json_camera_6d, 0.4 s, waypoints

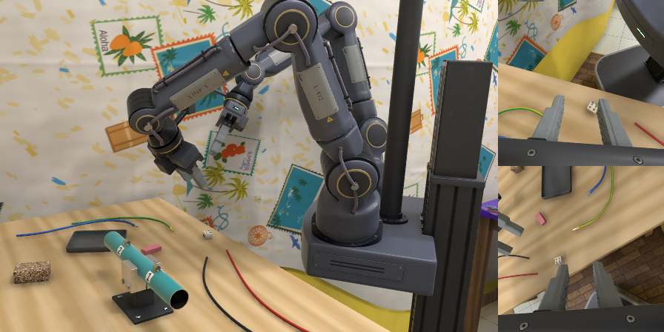R -88 -42 1234, -40 88 -23, -22 15 96, 28. L -124 28 1081, 32 59 74, 76 31 -57, 38. Camera 432, 3 -97 -23
{"right": {"position": [-0.088, -0.042, 1.234], "rotation": [-0.888, -0.441, -0.134, -0.220, 0.151, 0.964], "gripper": 0.028}, "left": {"position": [-0.124, 0.028, 1.081], "rotation": [0.569, -0.745, 0.348, 0.757, 0.310, -0.575], "gripper": 0.038}}

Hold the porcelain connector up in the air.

{"right": {"position": [-0.100, -0.029, 1.224], "rotation": [-0.748, -0.321, -0.581, -0.583, -0.101, 0.806], "gripper": 0.028}, "left": {"position": [-0.122, 0.078, 1.105], "rotation": [0.648, -0.754, 0.105, 0.444, 0.263, -0.856], "gripper": 0.038}}
